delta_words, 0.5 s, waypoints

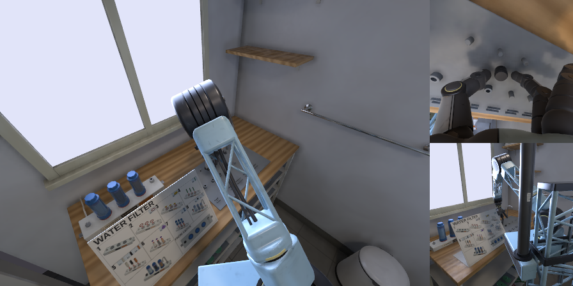R -7 780 705, 15 99 -1, 44 -6 90, 42, tips 0 -34 176, 30 123 159, 0 31 178, -30 125 157. Base. Camera 1636, 0 64 77, 100 0 0

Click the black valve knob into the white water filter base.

R right 0 close 13t500508500i500503497m500493500r500500500 B500500500
